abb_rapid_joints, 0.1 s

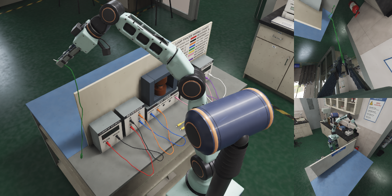R joints 14 20 50 46 -3 75 -17, 579 257 1540, 51 52 -68, -71 71 1, 11. Torso joints 422. Base. Camera -194 548 2096, 52 -49 -70, -68 -73 0
MoveAbsJ [13.5,19.6,50.2,46.3,-2.8,74.8,-16.6], vmax, fine, tool0;
g_MoveTo 11.0;
Set_torso [422.1];
Set_base [0.0,0.0,0.0];

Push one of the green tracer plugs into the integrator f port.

MoveAbsJ [14.7,14.0,48.4,48.5,-3.0,81.5,-11.3], vmax, fine, tool0;
g_MoveTo 0.0;
